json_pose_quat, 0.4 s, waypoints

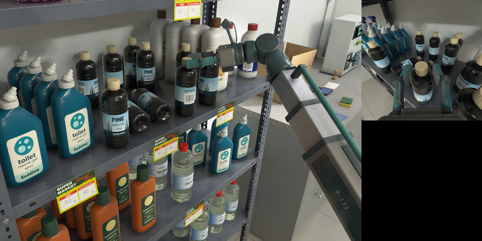R 737 -87 1451, 80 56 -23, 57 -82 0, 53. Base. Camera 107 663 1756, 59 -66 -46, -74 -68 3
{"arm": {"position": [0.737, -0.087, 1.451], "rotation": [0.188, -0.747, -0.234, -0.593], "gripper": 0.053}, "base": [0.000, 0.000, 0.000]}

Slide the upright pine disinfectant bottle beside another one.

{"arm": {"position": [0.747, -0.080, 1.451], "rotation": [0.188, -0.746, -0.234, -0.594]}, "base": [0.000, -0.001, 0.000]}
